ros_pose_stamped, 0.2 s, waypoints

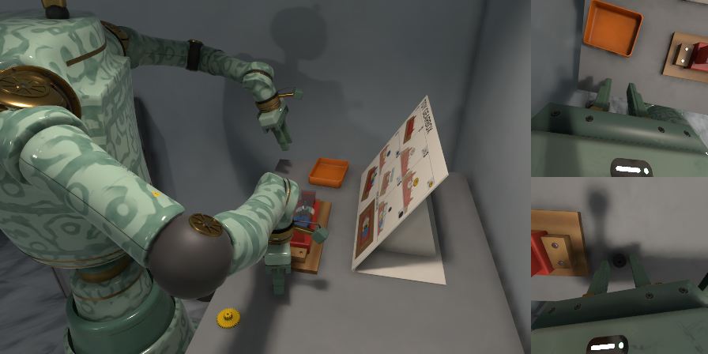R 415 -192 28, -1 0 -100, -11 -99 0, 36. L 509 240 131, 33 0 -94, -41 -90 -14, 28. Base. Camera 349 -767 623, 8 86 -51, 99 -12 -6
right_pose: {position: {x: 0.4149, y: -0.1924, z: 0.0281}, orientation: {x: 0.998, y: -0.056, z: -0.005, w: 0.001}}
right_gripper: {position: 0.0361}
left_pose: {position: {x: 0.5094, y: 0.2400, z: 0.1307}, orientation: {x: -0.961, y: 0.217, z: -0.166, w: 0.036}}
left_gripper: {position: 0.0280}
base: {forward: 0.0000, left: 0.0000, turn_left: 0.000}

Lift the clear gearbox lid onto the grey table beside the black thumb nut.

right_pose: {position: {x: 0.4176, y: -0.1881, z: 0.0383}, orientation: {x: 1.000, y: -0.012, z: 0.009, w: -0.006}}
right_gripper: {position: 0.0571}
left_pose: {position: {x: 0.5095, y: 0.2401, z: 0.1307}, orientation: {x: -0.961, y: 0.217, z: -0.166, w: 0.036}}
base: {forward: 0.0001, left: -0.0001, turn_left: 0.000}
